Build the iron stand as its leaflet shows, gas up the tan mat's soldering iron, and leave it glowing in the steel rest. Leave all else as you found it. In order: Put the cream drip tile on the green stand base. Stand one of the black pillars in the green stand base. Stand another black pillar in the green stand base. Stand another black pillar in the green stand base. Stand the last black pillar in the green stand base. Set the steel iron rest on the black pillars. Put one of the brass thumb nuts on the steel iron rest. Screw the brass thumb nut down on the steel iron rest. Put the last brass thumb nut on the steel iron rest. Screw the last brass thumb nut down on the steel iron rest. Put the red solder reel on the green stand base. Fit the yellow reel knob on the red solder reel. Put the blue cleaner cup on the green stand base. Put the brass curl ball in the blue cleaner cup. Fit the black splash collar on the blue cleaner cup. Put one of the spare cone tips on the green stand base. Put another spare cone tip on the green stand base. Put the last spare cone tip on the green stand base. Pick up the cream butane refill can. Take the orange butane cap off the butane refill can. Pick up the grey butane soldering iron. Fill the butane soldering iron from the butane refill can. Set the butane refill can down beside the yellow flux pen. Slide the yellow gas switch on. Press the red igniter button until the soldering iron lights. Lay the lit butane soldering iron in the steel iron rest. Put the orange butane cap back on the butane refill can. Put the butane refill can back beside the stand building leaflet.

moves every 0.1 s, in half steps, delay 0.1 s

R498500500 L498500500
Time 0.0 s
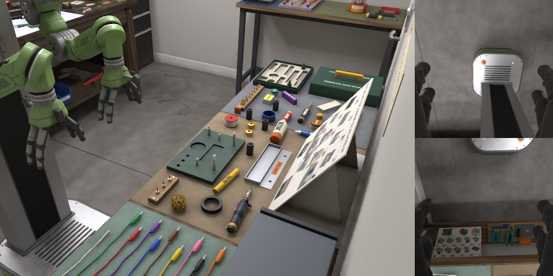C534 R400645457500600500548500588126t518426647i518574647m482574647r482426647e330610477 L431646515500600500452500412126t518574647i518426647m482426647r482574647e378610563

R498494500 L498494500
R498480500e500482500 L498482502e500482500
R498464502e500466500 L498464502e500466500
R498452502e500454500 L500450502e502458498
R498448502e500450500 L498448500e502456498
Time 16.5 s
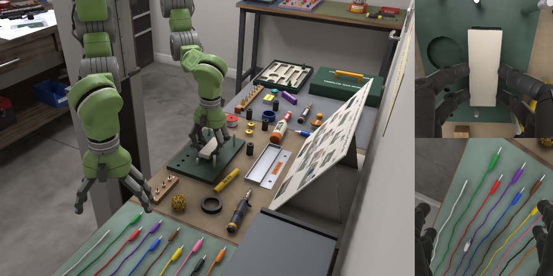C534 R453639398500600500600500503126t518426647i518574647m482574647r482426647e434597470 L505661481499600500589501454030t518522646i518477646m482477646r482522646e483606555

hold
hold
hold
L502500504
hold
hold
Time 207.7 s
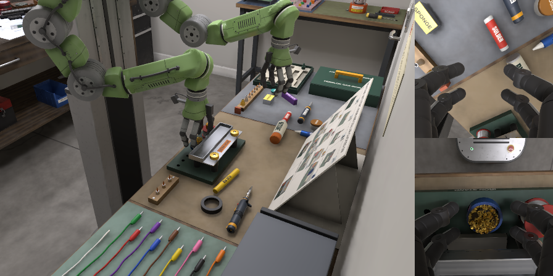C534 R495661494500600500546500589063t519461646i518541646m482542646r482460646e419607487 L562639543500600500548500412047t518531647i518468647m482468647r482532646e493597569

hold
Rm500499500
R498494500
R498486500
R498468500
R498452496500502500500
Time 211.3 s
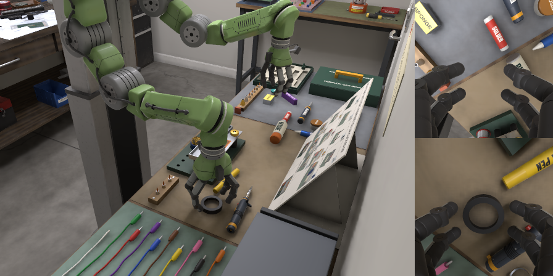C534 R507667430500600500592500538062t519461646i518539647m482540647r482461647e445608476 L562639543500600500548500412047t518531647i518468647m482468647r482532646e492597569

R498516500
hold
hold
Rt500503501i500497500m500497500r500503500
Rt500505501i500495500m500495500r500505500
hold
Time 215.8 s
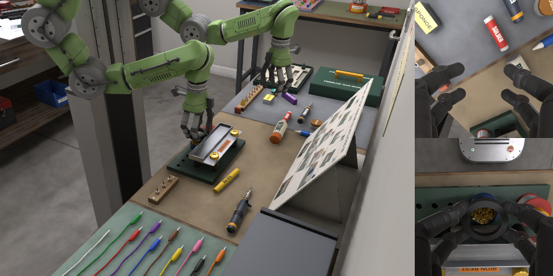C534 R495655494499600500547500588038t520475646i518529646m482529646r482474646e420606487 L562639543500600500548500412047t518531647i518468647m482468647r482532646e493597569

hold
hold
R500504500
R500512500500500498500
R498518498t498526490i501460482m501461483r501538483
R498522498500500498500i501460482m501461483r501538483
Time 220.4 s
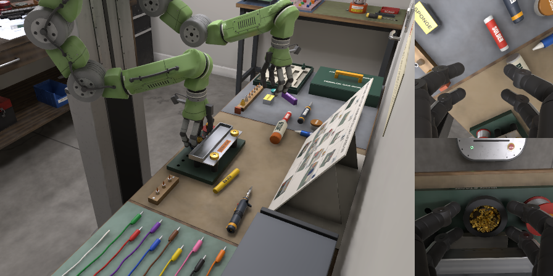C534 R496658493501600500547500588056t519464646i518536646m482536647r482464646e419607487 L562639543500600500548500412047t518531647i518468647m482468647r482532646e493597569

R498432502
R498440502500500502500
R498458500
R498478500
hold
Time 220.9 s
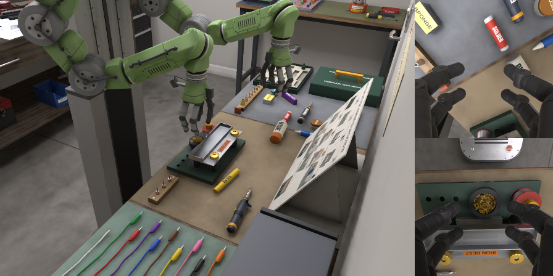C534 R496646493501600500547500588056t519464646i518536646m482536647r482464646e421603487 L562639543500600500548500412047t518531647i518468647m482468647r482532646e493597569

hold
hold
hold
B500493500
B500481500
R496500496502500500500 B501467500
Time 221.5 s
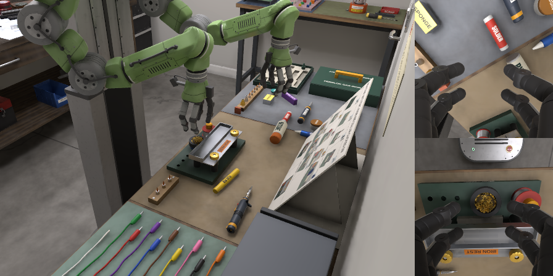C534 R495646492500600499547501588056t519464646i518536646m482536647r482464646e419603485 L561639542499600499548500412047t518531647i518468647m482468647r482532646e491597566

R492500490 B501456500
B501447499
R494500492 B501442499
B501440500
B501443500
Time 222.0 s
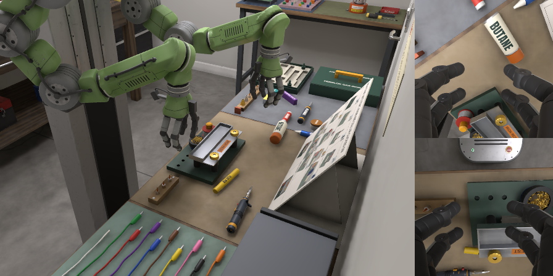C534 R482646468500600501547499588056t519464646i518536646m482536647r482464646e409603466 L549639518500600500548500412047t518531647i518468647m482468647r482532646e481597547

B500450500
B500460499
B500470500
B500483500
hold
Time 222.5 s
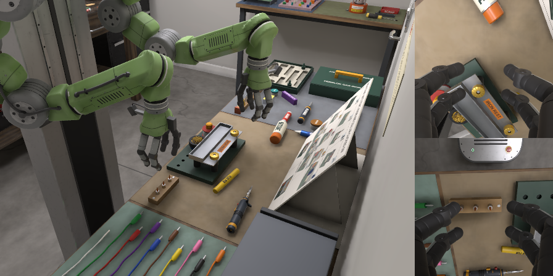C534 R471646448500600501547499588056t519464646i518536646m482536647r482464646e398603443 L538639498500600500548500412047t518531647i518468647m482468647r482532646e469597525

hold
hold
hold
hold
hold
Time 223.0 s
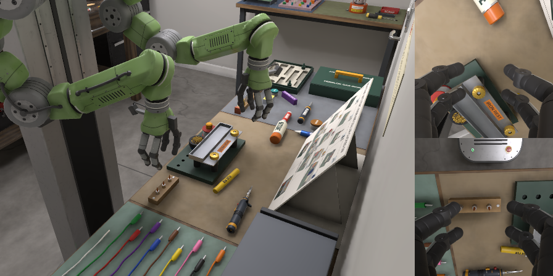C534 R472646450500600500547500588056t519464646i518536646m482536647r482464646e398603444 L539639500500600500548500412047t518531647i518468647m482468647r482532646e469597525

hold
hold
hold
hold
R502498482500508500500 L482502490500504500500t500495500i500506500m500505500r500495500
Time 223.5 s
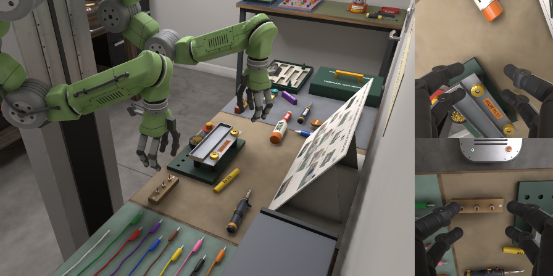C534 R472646449500600501547499588056t519464646i518536646m482536647r482464646e397603443 L538639499500600500548500412047t518531647i518468647m482468647r482532646e469597525

R504496456500518500500 L460506472500506500500t500489500i500511500m500511500r500489500
R506494420500530500500 L430510448500512500500t500488500i500512500m500512500r500488500
R508492390500538500500 L408514430500516500500t500497499i500505499m500504499r500496499
R508492368498544500500 L392518418500520500500t500489496i500518494m500517494r500483494
R506492360498544500500 L386520414500520500500t500497500i500503500m500503500r500497500
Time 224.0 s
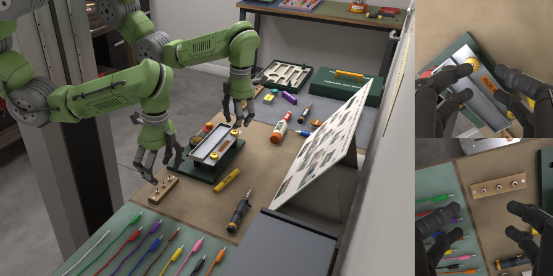C534 R474645430500600502566499575056t519464646i518536646m482536647r482464646e400602445 L523642487500600501539500408026t518521646i518479646m482479646r482521646e462599526

R502492358498542500500 L382520414498522502500t500491497i500512496m500512496r500488496
R498494360498540500500 L384520414498522502500t500503502i500495503m500496503r500505503
R486494362496538500500 L384524414498520502500t500497500i500506499m500506499r500495499
R470492366496538500500 L386526414498520502500t500504503i500493503m500494503r500506503
R446492376498540500500 L388528418498520502500
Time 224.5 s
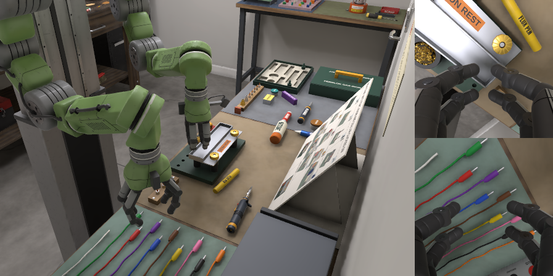C534 R472643391500600501590499543056t519464646i518536646m482536647r482464646e414601437 L491648463501600501519501402011t518515646i518488645m482487645r482513645e455605528

R424492388498544502500e504488470 L398530424498518502500t500503501
R404490402498548502500 L420526442498514502500
R394488410498552502500 L446518462498510502500i500499500
R394488418498556502500 L472508482
R400490426498556502500
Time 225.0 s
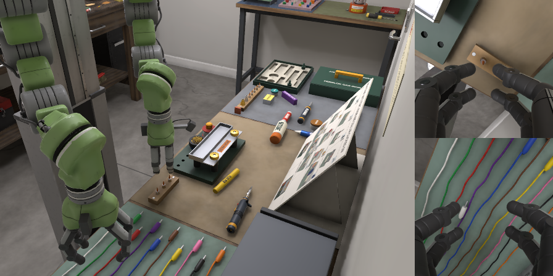C534 R448641364501600502600499499056t519464646i518536646m482536647r482464646e414599429 L473654449501600500508500400020t518518647i518482647m482482647r482518646e456608522

R422492444498546502500
R450492462498532502500
R476494482498516502500
hold
hold
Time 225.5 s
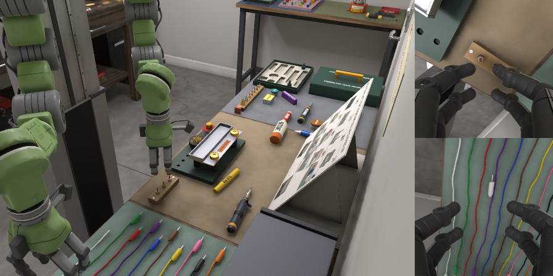C534 R436640355500600501597500475056t519464646i518536646m482536647r482464646e412599425 L473654449500600500508500400020t518518647i518482647m482482647r482518646e456608522

hold
hold
hold
R500498504 L500500504
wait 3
L498508504
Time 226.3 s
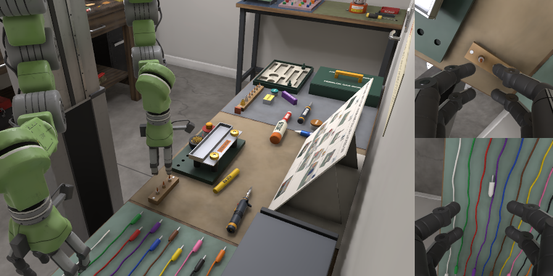C534 R436640355500600501597500475056t519464646i518536646m482536647r482464646e412599425 L473654449500600500508500400020t518518647i518482647m482482647r482518646e456608523

L498518506
L496530506
L496538506
L496538504
L498532504
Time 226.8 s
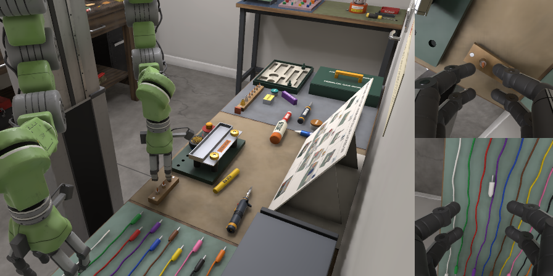C534 R436640355500600501597500475056t519464646i518536646m482536647r482464646e412599425 L472662450500600500508500400020t518518647i518482647m482482647r482518646e455611524

L498522504
L498514504
hold
hold
L500504502
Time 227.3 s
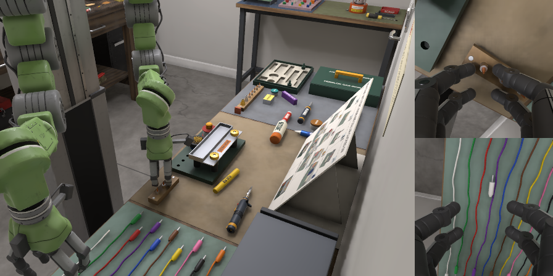C534 R436640355500600501597500475056t519464646i518536646m482536647r482464646e412599425 L472665450500600500508500400020t518517646i518481646m482482647r482518646e455612525

Lt500501500
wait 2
Lt500496500i500504500m500505500r500495500
hold
Lm500505500r500495500
Lt500496500i500504500m500505500r500495500
Lt500496500i500504500m500505500r500495500
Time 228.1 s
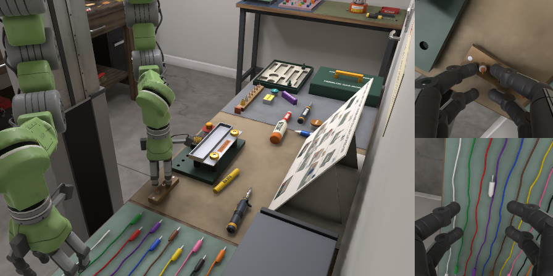C534 R436640355500600501597500475056t519464646i518536646m482536647r482464646e412599425 L472665450500600500508500400014t518514646i518485646m482487647r482513647e455612525

Lt500496500m500505500r500495500
Lt500496500i500504500m500505500r500495500
Lt500496500i500504500m500505500r500495500
Lt500495500i500499500m500504500
Lt500498499i500504499m500504498r500496498
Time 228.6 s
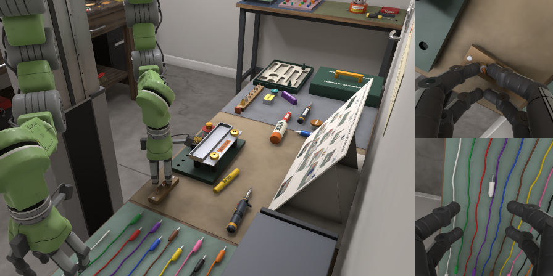C534 R436640355500600501597500475056t519464646i518536646m482536647r482464646e412599425 L472665450501600499508499400007t518510647i518488647m482493647r482507647e455612525

L498504506i500504498
L498502506t500497498i500507498m500506497r500494497
L500498506t500496499
L500492504
L500486504
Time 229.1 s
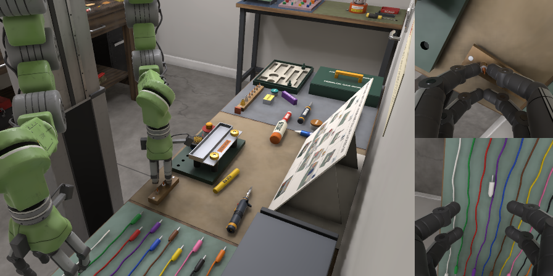C534 R436640355500600501597500475056t519464646i518536646m482536647r482464646e412599425 L472665450500600500508500400006t518510647i518489646m482494647r482506646e455612525

L498480502
L500474510
L506464524
L518460552
L528460582
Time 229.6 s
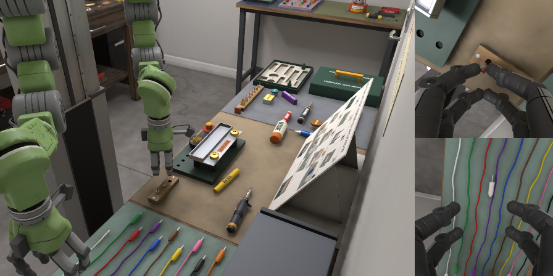C534 R436640355500600501597500475056t519464646i518536646m482536647r482464646e412599425 L474657455500600500508500400006t518510647i518488647m482494647r482506646e454609529

L536472602
L538488610502502500500
L534508598
L524528570
L514534540
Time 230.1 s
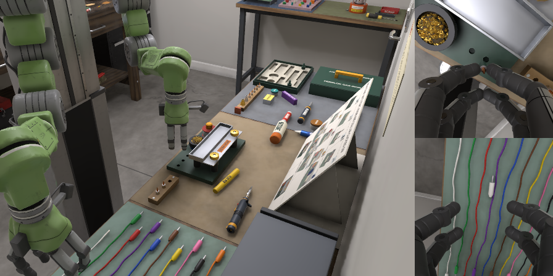C534 R436639356500600501597500475056t519464646i518536646m482536647r482464646e412599425 L482655478499600500507500400006t518510647i518488647m482494647r482506646e447606543

L506528518
L502518506500500498500
hold
hold
L498500502
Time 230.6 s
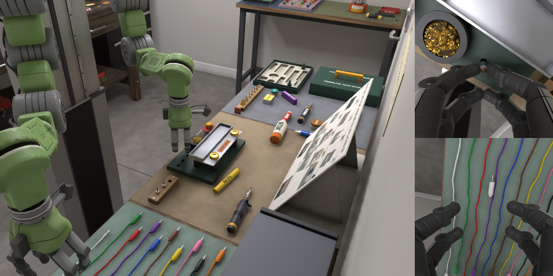C534 R436640355500600501597500475056t519464646i518536646m482536647r482464646e412599425 L483660481500600500507500400006t518510647i518488647m482494647r482506646e444607547

hold
hold
L500502502496500498500
L498506502494500498500
L498510502492500498500
L498512504492500498500
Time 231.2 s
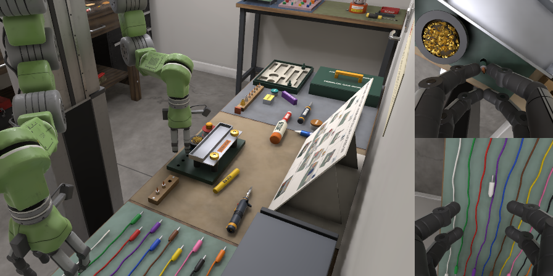C534 R436640355500600501597500475056t519464646i518536646m482536647r482464646e412599425 L483661481501600498507498400006t518510647i518488647m482494647r482506646e443608548

L498514502
L498514502
L500512502
L500508502
hold
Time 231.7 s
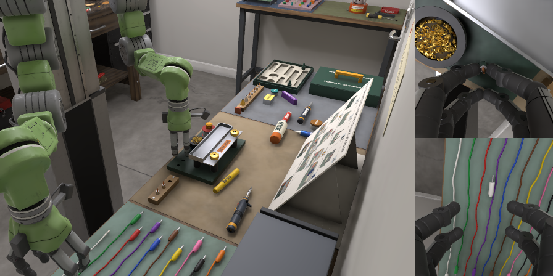C534 R436640355500600501597500475056t519464646i518536646m482536647r482464646e412599425 L483665481502600494507494400005t518510647i518488647m482494647r482506646e442608550

hold
hold
R506500510500486500500t500505500i500495500m500494500r500505500 Lt500498499i500503499m500503499r500497499
R516504518500468500500t500511500i500489500m500489500r500511500 Lt500501500i500501500m500501500r500499500
R532508530500442500500t500512500i500488500m500488500r500512500 Li500499500m500499500r500501500
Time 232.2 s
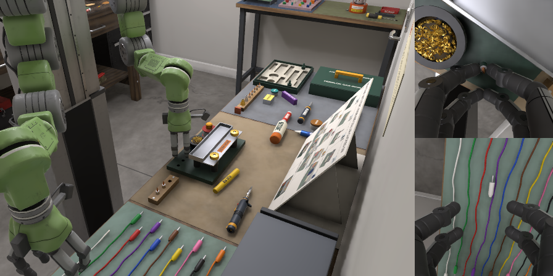C534 R437640356500600501598500482051t519467646i518534646m482534647r482466646e413599426 L483665481502600494507494400006t518510647i518488647m482494647r482506647e442608550

R546510542498420500500t500512500i500489500m500488500r500511500 Lt500502500i500498500m500498500r500502500
R558512552500406500500t500501500i500496500m500499499r500504500 L500496502t500502500i500497500m500498500r500503500
R564514558500400500500t500510497i500485496m500484495r500515496 L500490502t500503500i500497500m500497500r500503500
R570512560500398498500t500502500i500499500m500497500r500501500 L500474502498498500500t500503500i500497500m500493500r500507500
R574514564500398498500t500503501i500497501m500497501r500503501e502490524 L506458502500496500500i500499500e498498500
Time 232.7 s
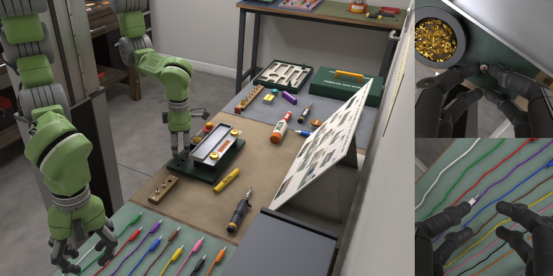C534 R451643368499600500583501556020t519481645i518517645m482518645r482482645e413598433 L483663481502600494507494400013t518514647i518485647m482491647r482510647e442608550

R578514570500398498500t500507498i500489497m500490497r500511497 L526442506500492500500
R578514580502398498500t500523489i500467483m500468483r500533483 L550432508502484500500i500501500
R566514594502400500500t500503499i500496499m500496499r500504499 L580442516502474502500
R554514608500400498500t500491504i500512505m500512505r500488505 L604458526502468502500
R534514624500400498500 L620474536502466500500
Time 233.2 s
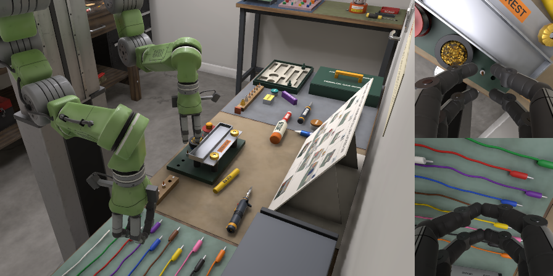C534 R470647389499600500505501600000t519490643i518505642m482507642r482493642e412597439 L496649483502600494522494403014t518515647i518485647m482485647r482515647e445606539

R518512632502400498500r500492503 L624484544502466500500
R508512636502400500500i500504501 L622490554502466500500
R502514634502398500500 L618490562504468498500
R496514626502398500500 L608490574504468498500
R494514618504400500500 L594490586502466500500
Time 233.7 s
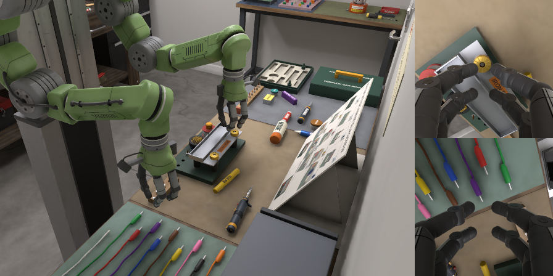C534 R475651423499600498423500564020t519482647i518518646m482518646r482482646e400596446 L528645496502600497550496413014t518515647i518485647m482485647r482515647e461604528

R492512608504404500500e474510494 L568488604502462500500
R490512594504410498500e482518490 L546488618504458500500e522488512
R490508568502430500500 L526486630504452500500e514488516
R492504544502454500500e498500496 L514484634504448500500e510486518
R496502522502478500500 L508484628504446500500
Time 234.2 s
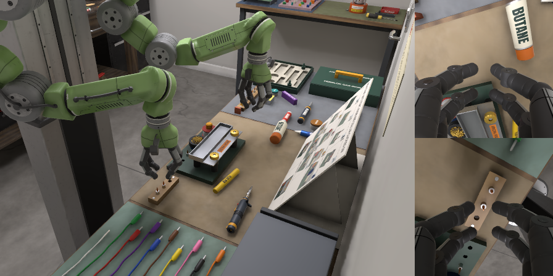C534 R473654447500600499400499493020t519482647i518518646m482518646r482482646e396598444 L542642526501600498578498438014t518515647i518485647m482485647r482515647e468601531

L508486614502446502500
R498500500 L506490588502456502500
L504492558502468502500
L500496528
L498496508502494500500
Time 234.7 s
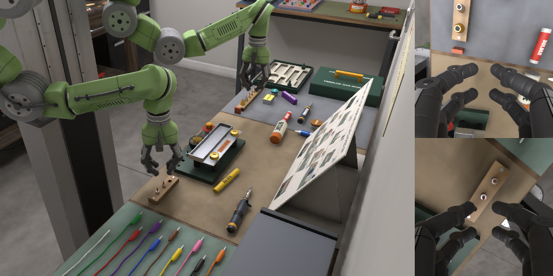C534 R473654449500600500401500487020t519482647i518518646m482518646r482482646e396598443 L544639549500600499596500472014t518515647i518485647m482485647r482515647e472599535

hold
hold
hold
hold
R498500498 L498500498
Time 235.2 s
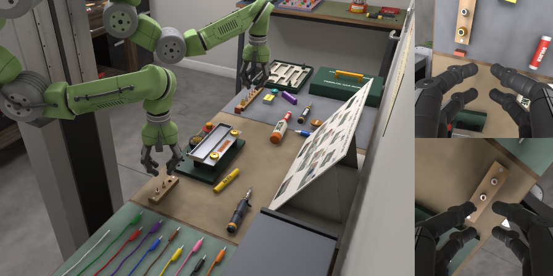C534 R473654448500600500401500487020t519482647i518518646m482518646r482482646e396598443 L544639550500600500596500473014t518515647i518485647m482485647r482515647e472599535

hold
R496500498
hold
hold
hold
R500508500e500516500
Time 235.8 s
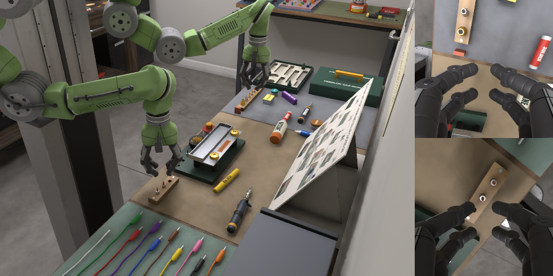C534 R473654448500600500401500487020t519482647i518518646m482518646r482482646e396598444 L544639549500600500596500473014t518515647i518485647m482485647r482515647e472599534

R500518502e500520500
R498530504e498516500
R498536504
R498540502
R498534500
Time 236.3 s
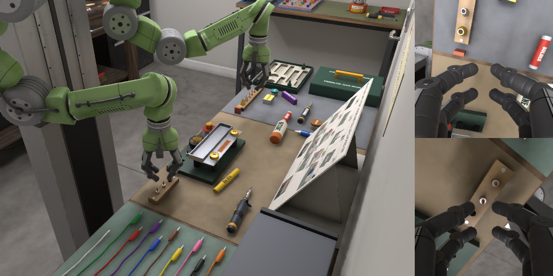C534 R473661449500600500401500487020t519482647i518518646m482518646r482482646e396602443 L544639549500600500596500473014t518515647i518485647m482485647r482515647e472600534

R500524500
R498514500
hold
R496508500
Rr500498501
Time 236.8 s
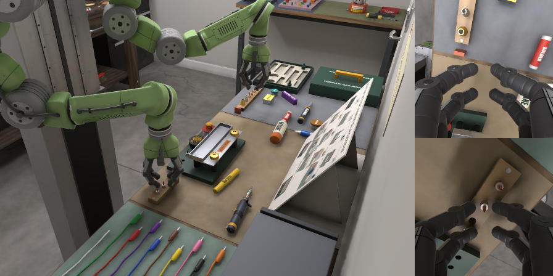C534 R473665449500600500401500487019t519483646i518518646m482518646r482483646e396603443 L544639549500600500596500473014t518515647i518485647m482485647r482515647e472600534

Ri500500501
hold
Rt499498501r500497501
Rt500501501i500498501m500498500r500501501
Rt500504501i500496501m500496501r500503501
Rm500496500
Rt500506500i500494500m500495500r500505500
Rt500507500i500494500m500494500r500506500
Ri500494500 L498498498
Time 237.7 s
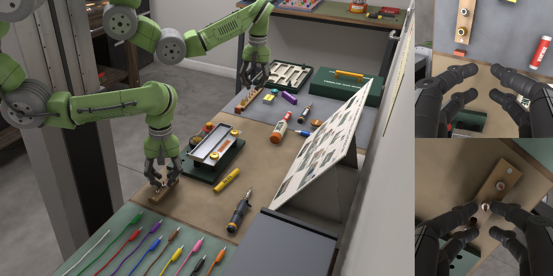C534 R474665449501600499401500487012t518487647i518515647m482513647r482486647e396603443 L544639549500600500596500473014t518515647i518485647m482485647r482515647e472600534

Rt500506500i500494500m500495500r500505500
Rt500507499i500499500m500494500r500506500
Rt500502499i500499499r500506500
R492510498502500502500t500505497i500493497m500496498r500504498
hold
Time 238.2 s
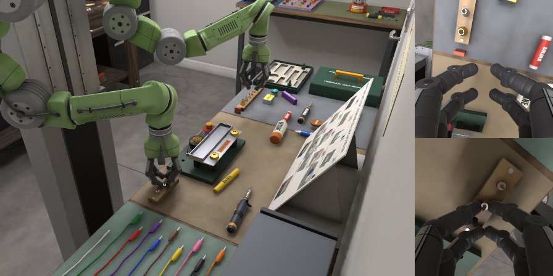C534 R474665449501600500401501487006t518491647i518513647m482507647r482493647e396603443 L544639549500600500596500473014t518515647i518485647m482485647r482515647e472600534

R492508498i500493498
R494504498
R494500498
R494494500
R496488500
